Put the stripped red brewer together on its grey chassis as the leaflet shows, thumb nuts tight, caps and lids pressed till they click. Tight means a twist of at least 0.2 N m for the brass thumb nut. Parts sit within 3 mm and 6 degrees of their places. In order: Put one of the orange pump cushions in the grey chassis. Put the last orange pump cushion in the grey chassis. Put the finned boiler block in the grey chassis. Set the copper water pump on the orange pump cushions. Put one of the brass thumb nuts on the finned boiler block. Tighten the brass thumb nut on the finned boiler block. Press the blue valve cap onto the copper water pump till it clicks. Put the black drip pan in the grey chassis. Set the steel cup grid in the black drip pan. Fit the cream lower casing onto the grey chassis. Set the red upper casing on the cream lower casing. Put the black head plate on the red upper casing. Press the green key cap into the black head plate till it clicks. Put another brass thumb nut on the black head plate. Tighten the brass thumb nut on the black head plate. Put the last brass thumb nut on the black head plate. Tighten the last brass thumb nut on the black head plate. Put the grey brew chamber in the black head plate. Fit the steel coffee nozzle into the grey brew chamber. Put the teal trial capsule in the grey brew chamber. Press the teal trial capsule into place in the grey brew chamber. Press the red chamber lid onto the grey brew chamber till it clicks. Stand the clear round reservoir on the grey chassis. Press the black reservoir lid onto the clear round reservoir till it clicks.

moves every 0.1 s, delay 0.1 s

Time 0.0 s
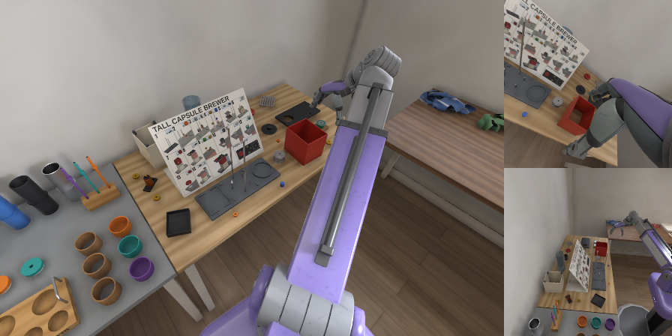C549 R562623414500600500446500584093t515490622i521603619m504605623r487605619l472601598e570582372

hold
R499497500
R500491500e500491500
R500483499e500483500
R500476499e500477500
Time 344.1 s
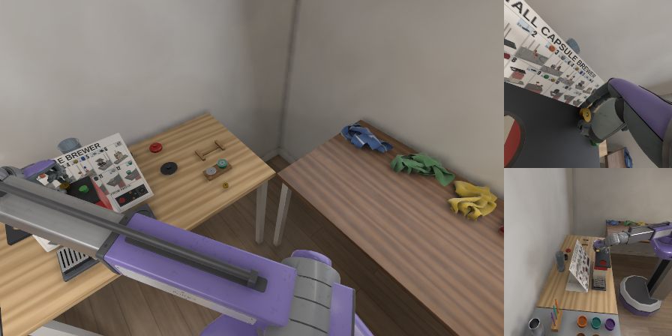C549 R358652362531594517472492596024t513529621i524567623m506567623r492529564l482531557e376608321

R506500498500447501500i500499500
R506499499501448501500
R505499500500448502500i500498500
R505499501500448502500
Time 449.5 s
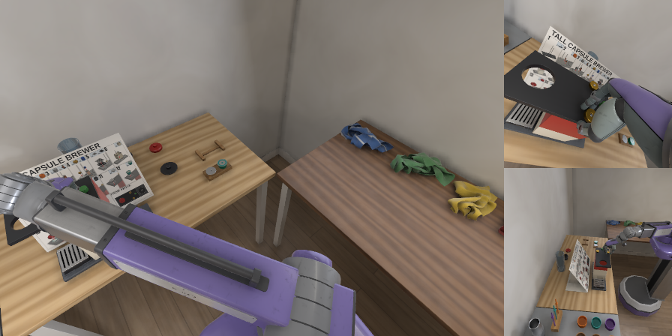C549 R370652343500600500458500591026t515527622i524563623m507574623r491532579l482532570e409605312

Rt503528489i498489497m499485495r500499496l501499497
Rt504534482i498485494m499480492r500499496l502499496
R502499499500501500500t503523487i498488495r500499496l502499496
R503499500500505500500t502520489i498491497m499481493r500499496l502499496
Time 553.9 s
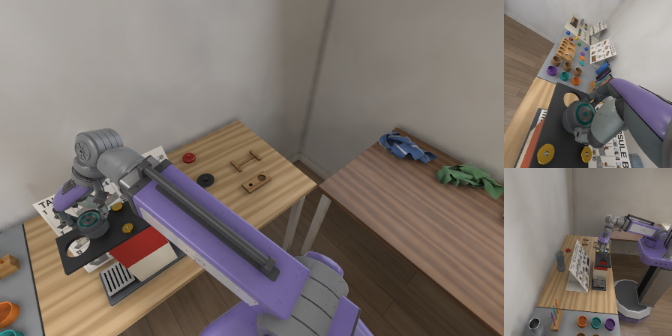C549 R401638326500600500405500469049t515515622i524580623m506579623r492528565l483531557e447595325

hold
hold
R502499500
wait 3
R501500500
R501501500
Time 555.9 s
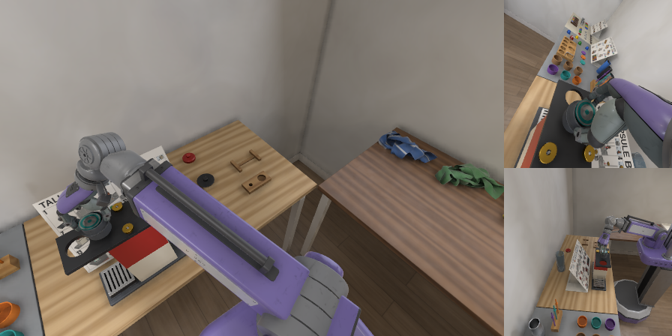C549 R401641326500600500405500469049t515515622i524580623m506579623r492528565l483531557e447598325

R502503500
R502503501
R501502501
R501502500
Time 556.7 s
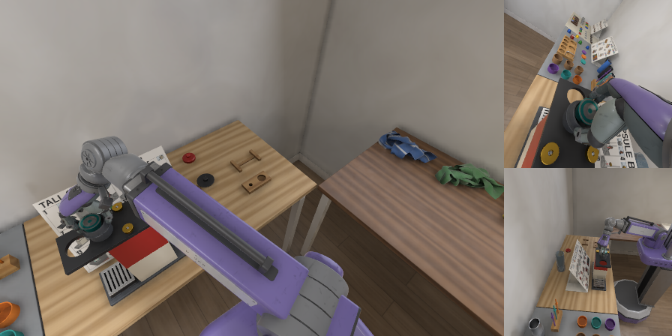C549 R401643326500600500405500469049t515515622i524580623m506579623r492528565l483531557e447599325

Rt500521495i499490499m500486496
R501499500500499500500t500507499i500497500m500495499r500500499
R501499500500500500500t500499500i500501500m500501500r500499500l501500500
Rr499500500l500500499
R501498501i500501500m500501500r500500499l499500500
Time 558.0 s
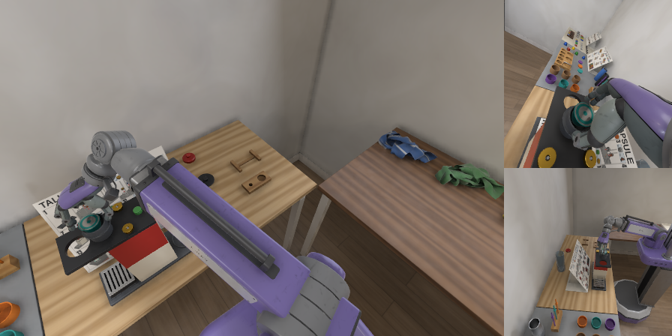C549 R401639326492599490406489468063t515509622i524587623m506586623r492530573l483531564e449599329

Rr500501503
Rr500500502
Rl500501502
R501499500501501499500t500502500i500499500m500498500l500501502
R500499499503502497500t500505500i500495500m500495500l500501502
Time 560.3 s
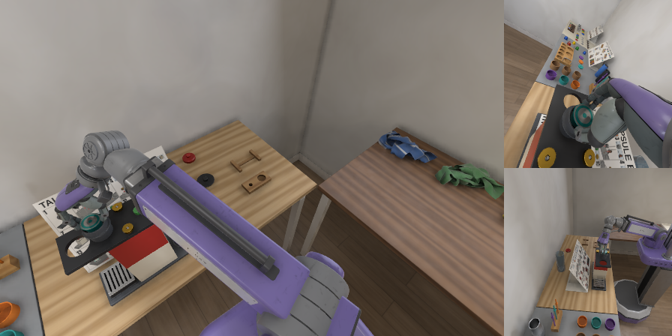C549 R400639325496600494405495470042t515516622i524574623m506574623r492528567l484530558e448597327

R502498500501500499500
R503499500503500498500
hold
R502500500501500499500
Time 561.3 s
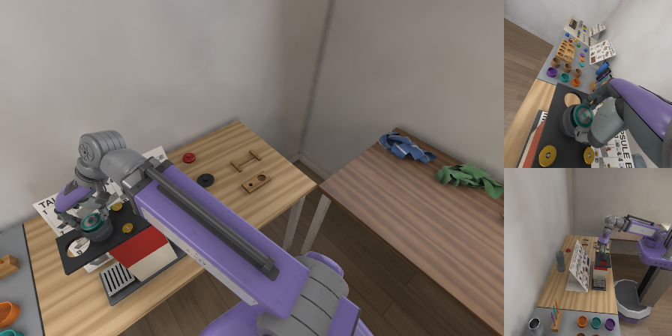C549 R400639325499600497405498470042t515516622i524574623m506574623r492528565l483531557e447597325

hold
hold
Rt501509499i499494500m500495499
Rt500503500i500498500m500498500r500500499
Rt500499500i500501500m500501500r499500500
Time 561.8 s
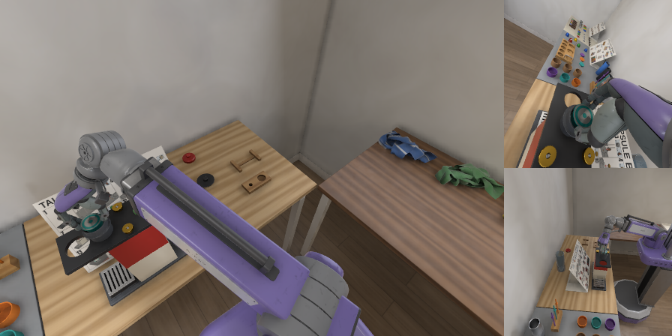C549 R400639325499600497405498470043t515516622i524574624m506574623r492528565l483531557e447597325

Rr499500500
Ri500501500m500501500r500500499
Rt500499500i500501500m500501500r501500499
R502501501t500497500i500503500m500503500
R502504501501500500500t500493500i500508500m500508500r500500503l500500503
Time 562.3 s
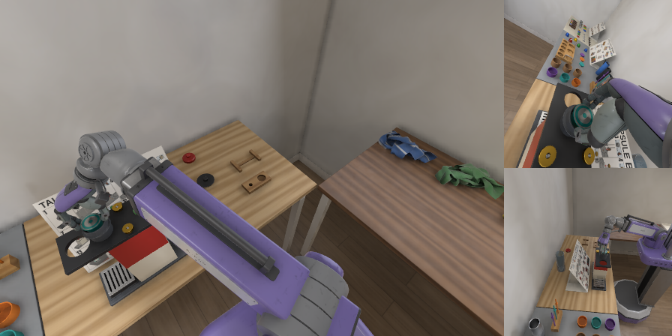C549 R400639325499600497405498470047t515514622i525576623m506576624r492528566l483531557e447597325

R502506501502499499500t500492500i499510500m500510500r499501505l499500505
R502506500t500494500i499509500m500509500r499501505l499501509
R502506501501500500500t500498500m500505499l499501506
R502505501501500500500t500501500r500501503
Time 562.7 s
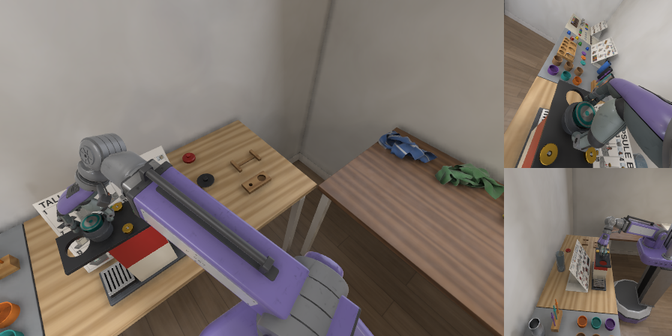C549 R401642326500600499405500469066t515506622i524587623m506587624r492529571l482531564e447599325

Rr500501503l500501502
R501500500r500501503l500501502
Rr500501503l500501502
Rr500501503l500500504
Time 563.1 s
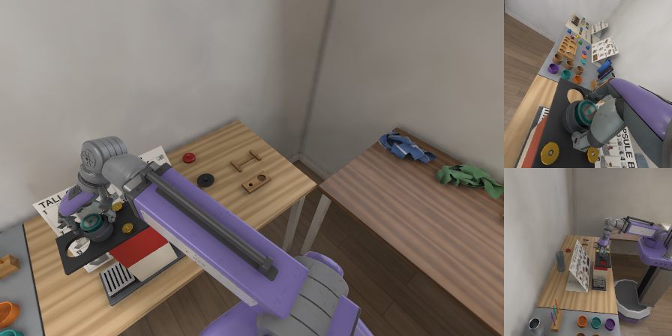C549 R401643326500600500405500469066t514507622i524588623m506588623r492531577l482532568e447599325

Rt501502500i500501500m500498500l500500504
Rt501506500i500498500m500495500
Rt500509500i500494500m500492500
Rt500510500i500491500m500490500
Rt500508500i500490500m500495500
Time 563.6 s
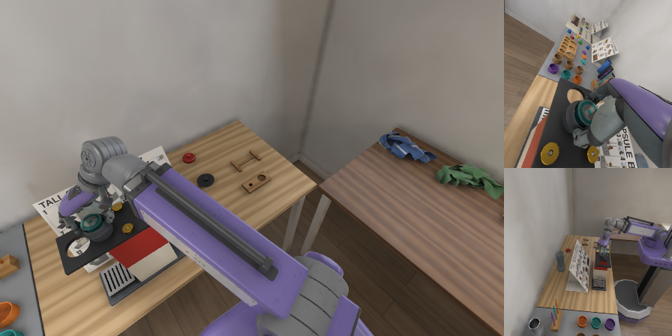C549 R401643326500600500405500469053t515514622i524582623m506581623r491531578l482532570e447599325

Rt500500499i500501500m500498500
Rt501512497i499496500m500493498r500499497l501499498
Rt502524495i499490500m500487497r500499496l502499496
Rt502527493i499487499m500486496r500499496
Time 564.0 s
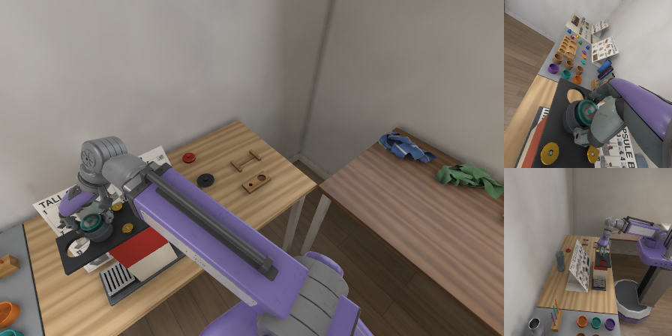C549 R401643326500600500405500469050t516515622i523581623m506580623r492530576l482531568e447599325

Rt502528493i499485499m500482496r500499496l502500496
Rt502528492i499485498r500499496l501499496
Rr500499496l501499496
Rt502529492r500499496l501499496
Rr500499496l501500497
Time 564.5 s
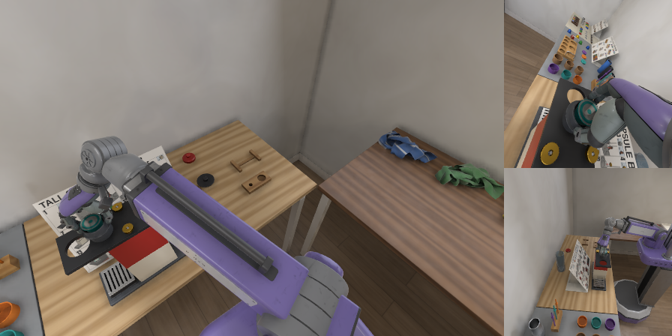C549 R401643326500600500405500469049t515515622i524580623m507579623r492529572l483530563e447599325

R501499500r500499496l501500497
R501497500m499484496r500499496l500500498
R501496500
R501495501
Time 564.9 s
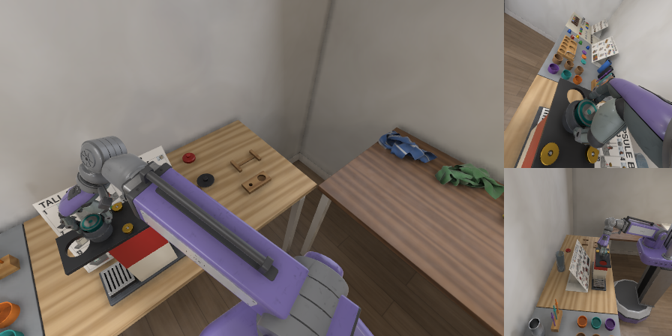C549 R401643326500600500405500469049t515515622i524580623m507579623r492528568l484530558e447599325

R501495501r500500497l500501499
R501496500
R501496500
R501496500
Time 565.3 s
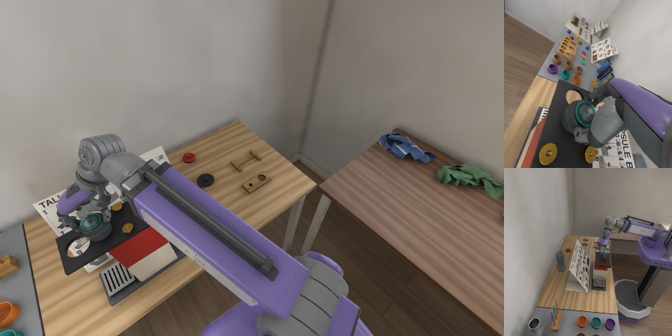C549 R401642326500600500405500469049t515515622i524580623m506579623r492528565l483531557e446598325

R501495501
R502495501
R502495500
R501495500
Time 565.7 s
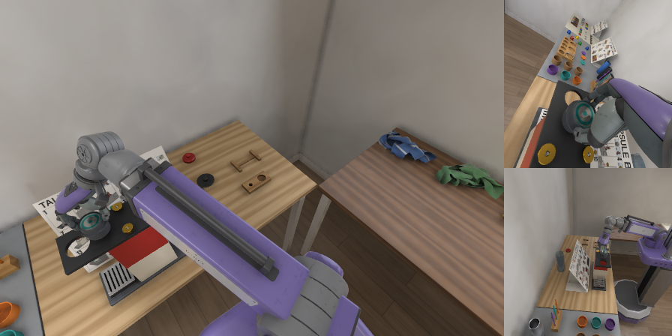C549 R401640326500600500405500469049t515515622i524580623m506579623r492528565l483531556e446597325

R501496500
hold
hold
hold
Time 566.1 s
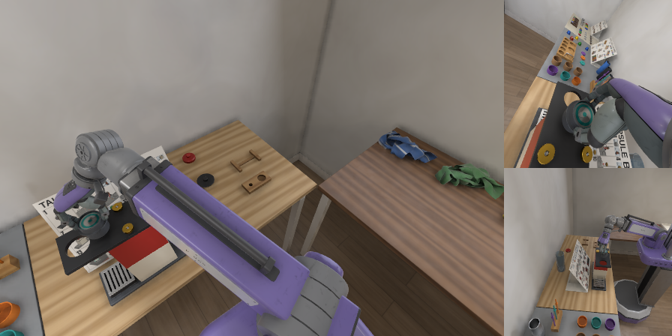C549 R401639326500600500405500469049t515515622i524580623m506579623r492528565l483531556e446596325

R501496500
R499494499
R496493496
R493494493
R490495491
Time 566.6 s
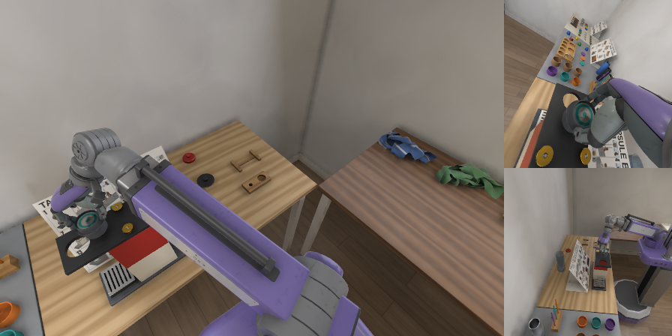C549 R399637325500600500405500469049t515515622i524580623m506579623r492528565l483531556e444594324

R487497489
R485499487
R485501487
R488502490
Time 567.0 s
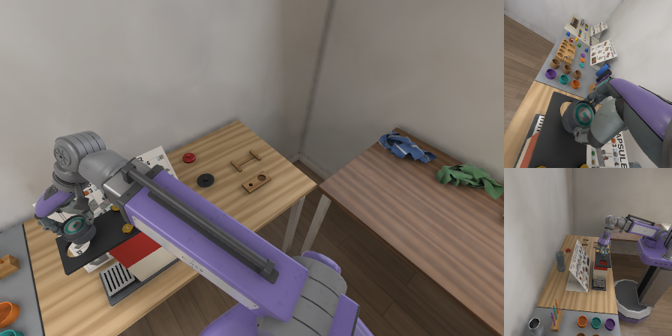C549 R394636320500600500405500469049t515515622i524580623m506579623r492528565l483531556e440593321

R492504492
R495506495
R498508498
R500508500
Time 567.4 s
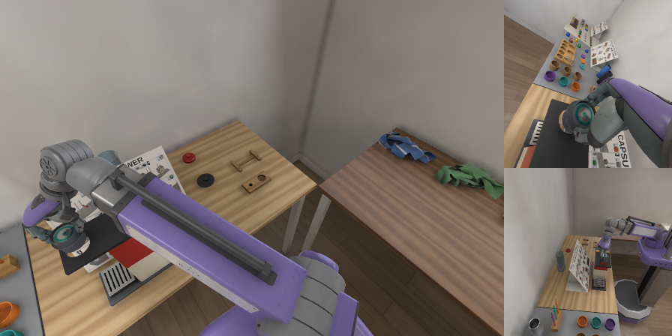C549 R389639317500600500405500469049t515515622i524580623m506579623r492528565l483531556e436596318

R501507500
R502504500
hold
hold
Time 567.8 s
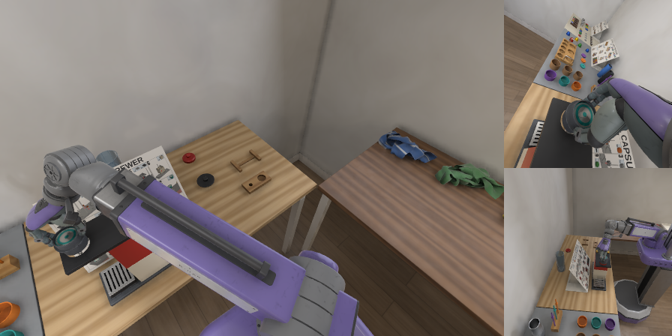C549 R389642317500600500405500469049t515515622i524580623m506579623r492528565l483531556e436598318

R501499500
hold
R501500500
R500501500
R500503500
R501503500
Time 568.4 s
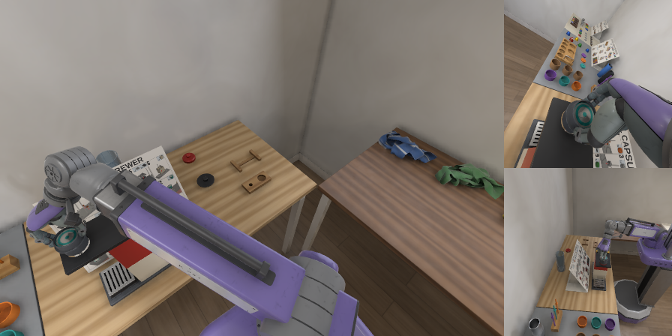C549 R389643317500600500405500469049t515515622i524580623m506579623r492528565l483531556e436599318

R502502500
R502502501
Rt501529492m500483495r500501498
hold
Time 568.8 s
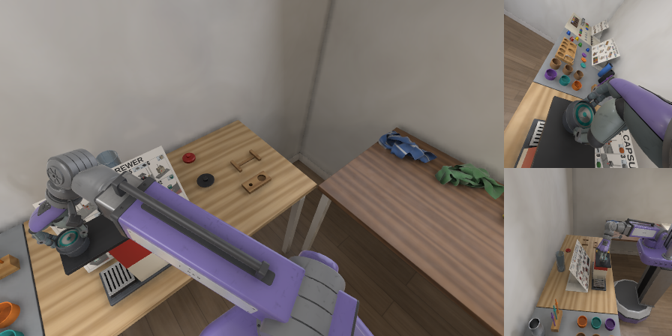C549 R389644317500600500405500469049t515515622i524580623m506579623r492528565l483531556e436600318

hold
R501501500
R501505500
R501507500
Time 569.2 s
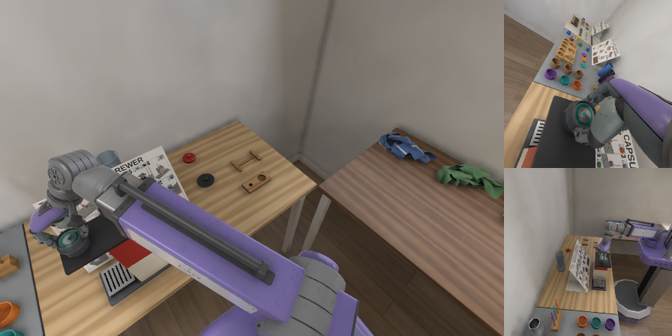C549 R389645317500600500405500469049t515515622i524579623m507579623r492528564l483531556e436600318

R501508500
R501508500
R501507500
R502505500
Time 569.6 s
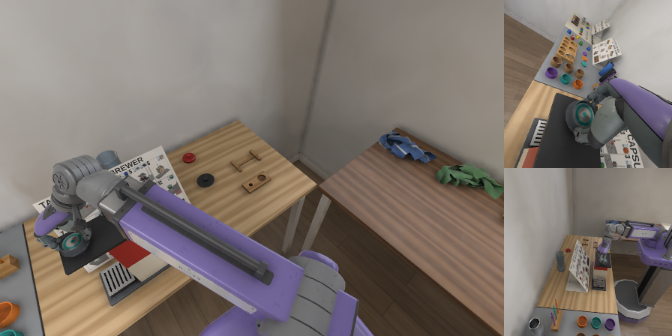C549 R389649317500600500405500469049t515515622i524579623m507578623r492528564l483531556e436604318

R502503500
R501502500
R501501500
R501500500
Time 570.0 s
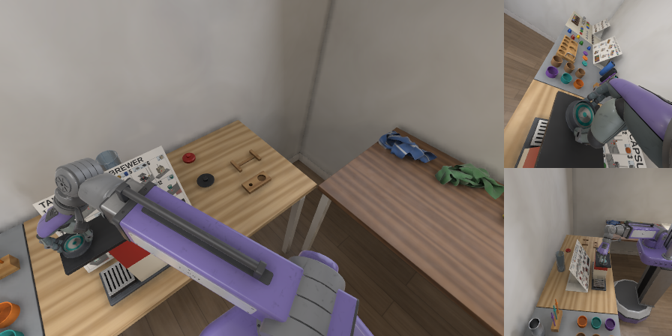C549 R389651317500600500405500469049t515515622i524579623m507578623r492528564l483531556e436605318

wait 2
Rt501515497i499493500m500491498
Rt499500500i500501500m500501500r500500499
Rt500499500r500500499
R501498501r499500500
R501497501t500499500i500501500m500501500r499500500
R502494501r500500499
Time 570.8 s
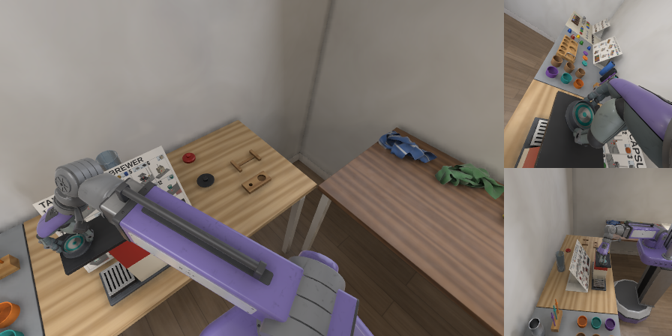C549 R389651317500600500405500469053t515513622i524582623m507581623r492528564l483531556e436605318

R502486503500501500500t500495500i500505500m500505500r500500501l500500501
R503480509500502500500t500493500i500507500m500507500r500501505l500500502
R507481525500506500500t500495500i500505500r500501506l500500508
R511488541500511500500t500499500r499503507l500501510
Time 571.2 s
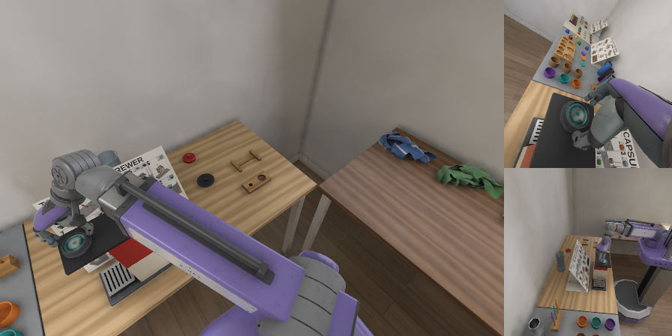C549 R390644322500600500404500473066t515507622i524588623m507587623r492529568l483531560e437600321

R513494549500513500500r499501504l500501509
R513497552500514500500r499501503l500501506
R513499554500514500500r500501503
R513501555501514500500r500501503
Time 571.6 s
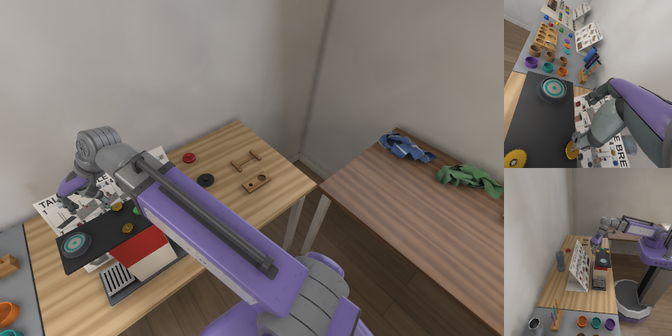C549 R395643343500600499400500493066t515507622i524588623m507588623r491531575l482532568e442598335

R514502555501514500500l500501502
R514503554501514500500r500500501l500501502
R514503554501514500500
R514504554501515500500
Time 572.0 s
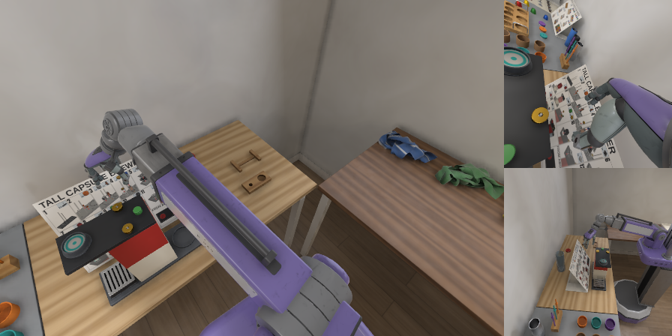C549 R400644364500600499401500511066t515507622i524588623m507588623r491532578l482532570e446599346

R514505554501515500500
R514505553501514500500
R514505554501514500500
R513506553501514500500
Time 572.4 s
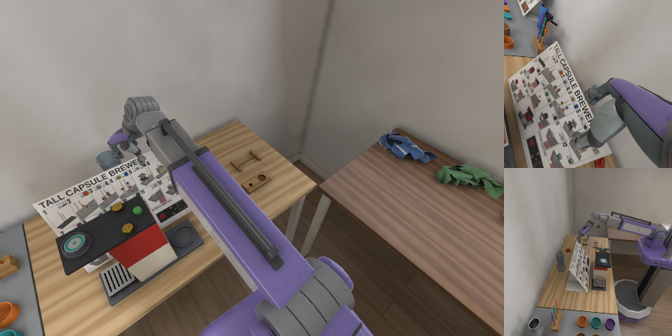C549 R406646389500600499406500534066t515507622i524588623m507588623r491532578l482532570e450601365

R513507553500514500500
R513509554501514500500
R513511553501514500500
R513514551501514500500
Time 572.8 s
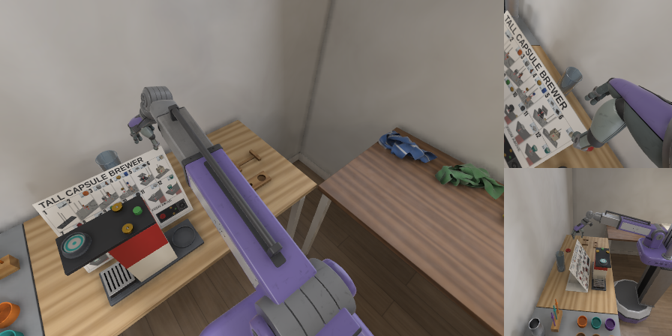C549 R411650412500600499415500552066t515507622i524588623m507588623r491532578l482532570e451604381

R512521549501513500500
R512528546501512500500
R510535540501511500500
R509539536501510500500
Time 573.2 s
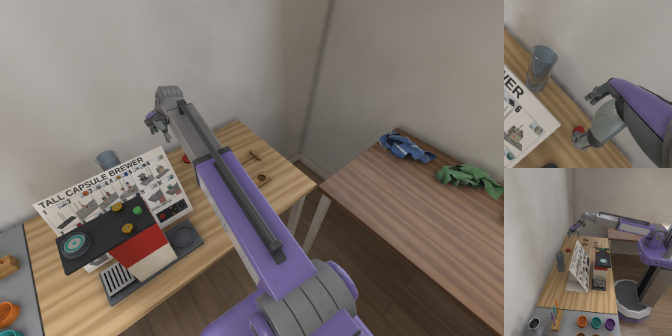C549 R416660430499600499424500565066t515507622i524588623m507588623r491532578l482532570e452610392

R509542534501509500500
R509543533501509500500
R508543531501509500500
R507544530501509500500
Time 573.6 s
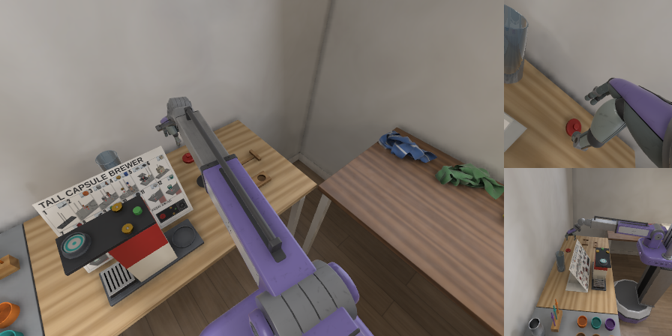C549 R419678444499600499434500575066t515507622i524588623m507588623r491532578l482532570e453625403

R508546530501508499500
R507546528501507500500
R506545524501506500500
R504542518501505500500
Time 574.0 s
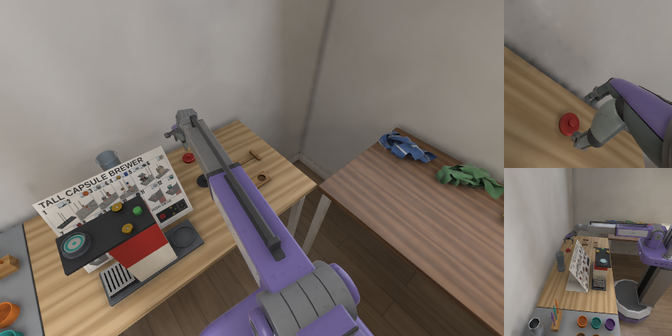C549 R422700458500600499443500582066t515507622i524588623m507588623r491532578l482532570e453646415

R503536511501504500500
R502526504
R501513501
R501504499500500500500
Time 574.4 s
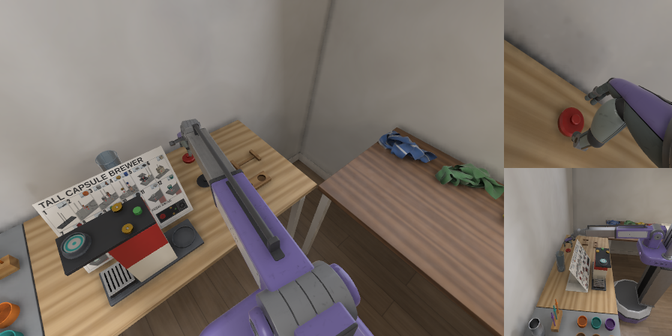C549 R423711461500600500446500584066t515507622i524588623m507588623r491532578l482532570e452656418

hold
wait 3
R500498500
hold
hold
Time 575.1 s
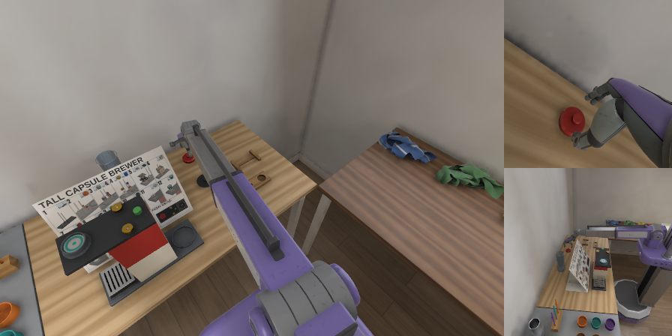C549 R423711461500600500446500584066t515507622i524588623m507588623r491532578l482532570e452656418

hold
R501504499t500503500i500496500m500496500
R501509499t500507500i500493500m500493500
R501510499t500510500i500491500m500490500
R501508499t500509500i500490500m500490500
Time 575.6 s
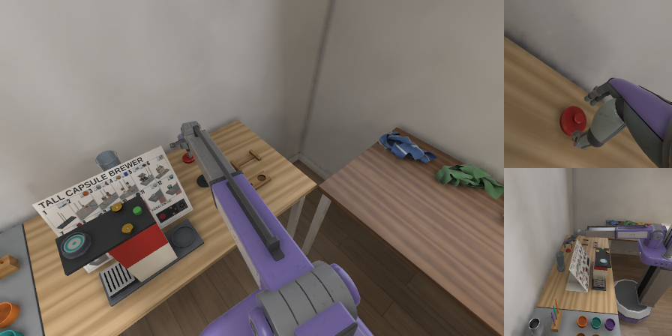C549 R423714461500600500446500584056t515512622i524583623m507583623r491532578l482532570e452659418

R501508499t500507500i500489500m500489500
R501507499t500505500i500489500m500489500
R501506499t500505500i500489500m500489500
R501504499t500505500i500489500m500489500
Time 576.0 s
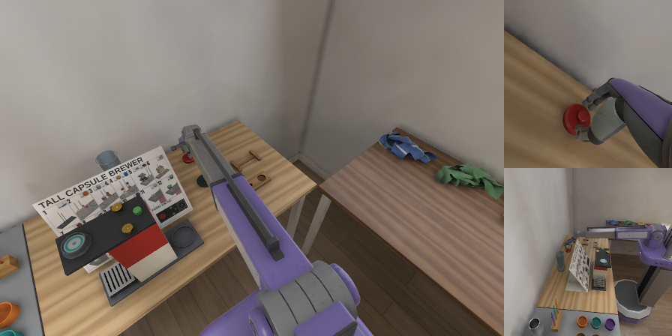C549 R423717461500600500446500584036t515520622i524571623m507571623r491532578l482532570e452661418

R501503500t500507500i499494500m500494500
R501502500t500509500i499495499m500494500
R501501500t500511499i500496499
R501500499t500502499i500499500m500499500
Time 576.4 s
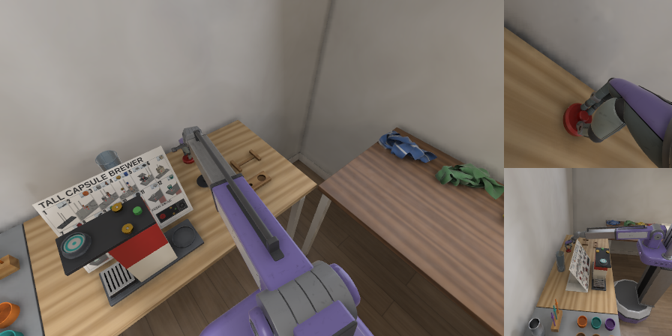C549 R423719461500600500446500584018t515527623i524561623m507561623r491532578l482532570e452663418

Rt501512496i499495499m499494497r500499498l501500499
R501500499500501500500t503523491i498489497m499488494r500499496l501499496
Rt504531486i497484495m499484492l502499496
R501499500500500500500r500499496l502499496
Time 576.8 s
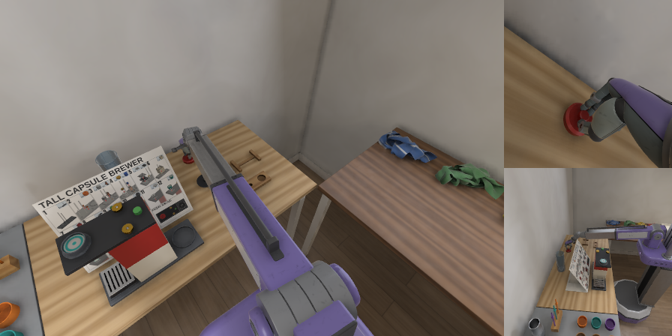C549 R423720461500600500447500585014t515530622i524560622m506559623r492531576l482532568e452663418

Rt504531486i497484494m498483492r500499496l502500496
Rr500499496l501499496
Rr500499496l501499496
Ri497481493m504490494r500499496l500499496
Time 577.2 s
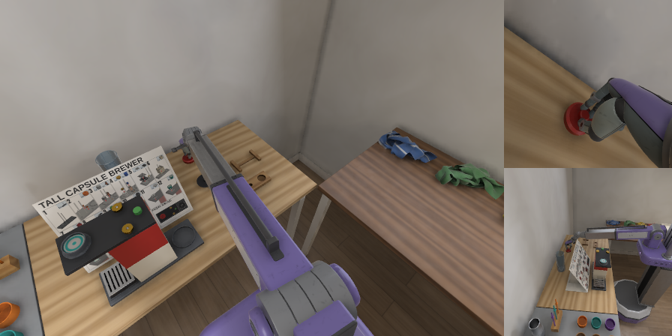C549 R423720461500600500447500585010t515532622i524561622m501553621r492530571l484531562e452663418

Rm504490495r500499496
Rt503529486r500499496
Rr500500496l500501499
hold
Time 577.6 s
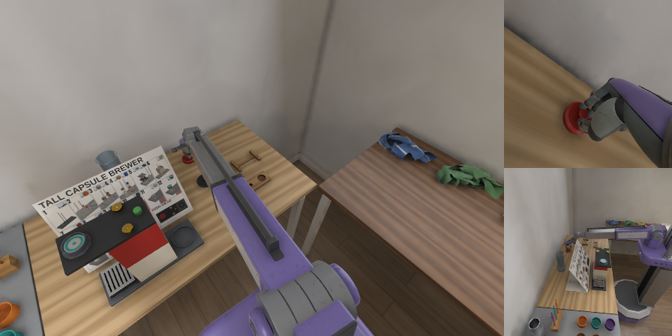C549 R423720461500600500447500585010t516532622i526560622m505555622r492528567l483530558e452663418

R500497499
R500487498i494480493r500500497l501500500
R500474497500499500500
R500461494500498500500
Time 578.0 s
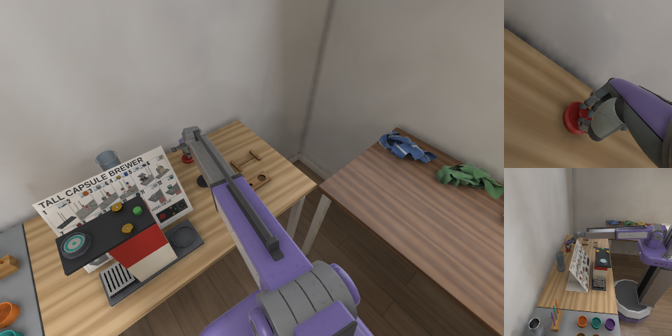C549 R423716461500600500447500585011t516532622i525561623m505555622r492529565l483531557e452659417

R499454490500497500500t501528487
R498448486500497500500t499521492i497482495m500493497r500500498l500501500
R497446483500496500500
R496448480500495500500t499524490i496481494m500492496
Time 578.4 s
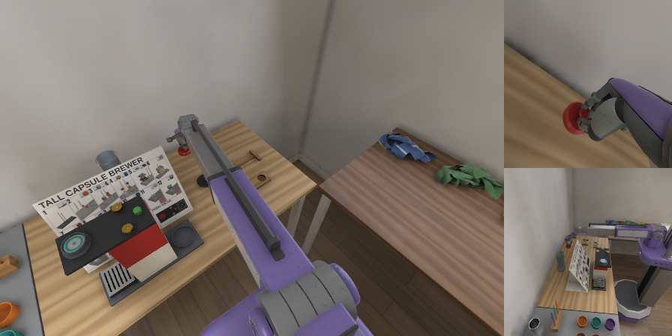C549 R422696456500600500443500582011t517532622i525561623m505555622r492529564l483531556e453641412

R495449477500494500500t500526489i496484495l501500501
R494450474500493500500t500524490i497486495
R494451472499492500500m501493496
R494451471499492500500i496483494
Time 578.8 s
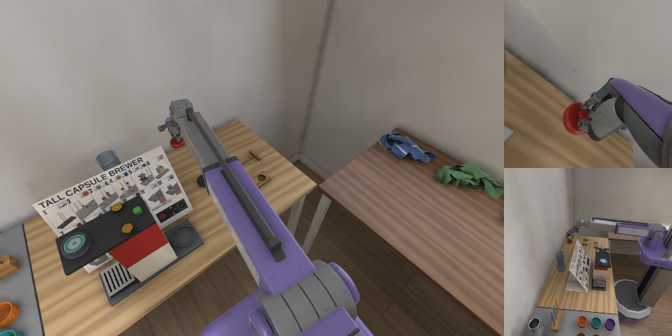C549 R419675446500600501436500577011t516532622i525561623m505555622r492529564l483531556e452623404

R494452470499492501500t500526488i496480493m500490495
R494454469500492501500t500528487i496479493
R494456467500491500500t500529487m499489495
R492461461499490500500t502526488i493483494m499489495
